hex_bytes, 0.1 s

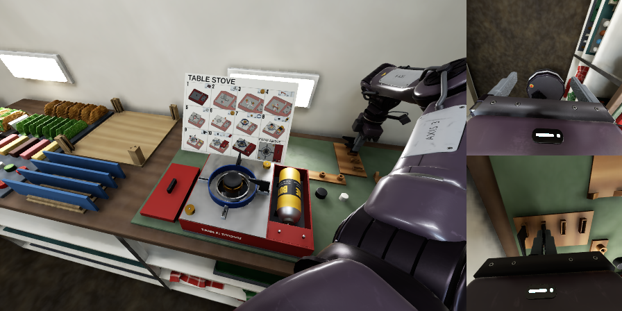R 477 479 559, -1 100 0, -23 0 -97, 4. L -539 375 -102, 0 100 0, 16 0 99, 110. Base. Head -36 43. Camera 538, 0 68 73, 100 0 0

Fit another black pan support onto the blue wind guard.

800800800800800800FFF800800800800800800000800800800800800
